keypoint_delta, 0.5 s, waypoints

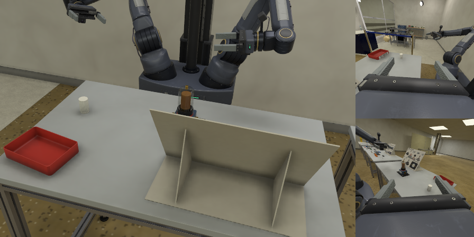R -346 416 1335, 56 7 -83, -80 -22 -56, 110. L 161 397 1089, -98 11 14, 15 1 99, 110. Base. Camera 668, 3 56 83, 100 -5 0

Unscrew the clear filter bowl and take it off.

R594494387481538487465564503 L413466426572634503538619511 B500500500
